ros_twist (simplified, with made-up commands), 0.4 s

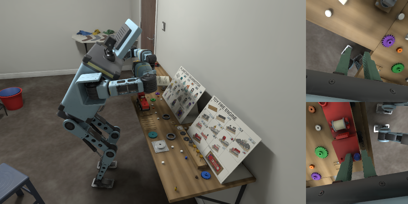R 326 67 103, 0 -2 -100, -97 -26 0, 21. L 423 282 87, 0 -1 -100, 47 -88 1, 27. Base. Camera 391 -1376 871, 3 86 -51, 100 -2 4

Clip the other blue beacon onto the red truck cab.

right_twist: {linear: {x: 0.000, y: 0.000, z: 0.072}, angular: {x: 0.00, y: 0.00, z: 0.00}}
right_gripper: {position: 0.021}
left_twist: {linear: {x: 0.000, y: 0.000, z: 0.000}, angular: {x: 0.00, y: 0.00, z: 0.00}}
left_gripper: {position: 0.027}
cmd_vel: {linear: {x: 0.000, y: 0.000}, angular: {z: 0.000}}
